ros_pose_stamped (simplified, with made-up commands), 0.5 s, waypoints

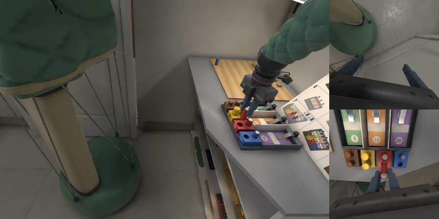R 299 -651 897, 0 0 -100, -54 -84 0, 21. L 12 352 656, 0 0 -100, 0 100 0, 110. Base. Camera -295 -707 1306, 61 44 -65, 63 -77 7
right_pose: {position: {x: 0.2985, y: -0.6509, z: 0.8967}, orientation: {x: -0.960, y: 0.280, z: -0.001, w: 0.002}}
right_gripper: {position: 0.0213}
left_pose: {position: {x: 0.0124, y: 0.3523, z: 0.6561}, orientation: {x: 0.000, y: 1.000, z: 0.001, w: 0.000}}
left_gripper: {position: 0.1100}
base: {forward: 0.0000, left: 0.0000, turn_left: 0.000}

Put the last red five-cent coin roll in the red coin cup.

right_pose: {position: {x: 0.2986, y: -0.6514, z: 0.8601}, orientation: {x: -0.960, y: 0.280, z: -0.001, w: 0.001}}
right_gripper: {position: 0.0002}
left_pose: {position: {x: 0.0127, y: 0.3520, z: 0.6562}, orientation: {x: 0.000, y: 1.000, z: 0.001, w: 0.000}}
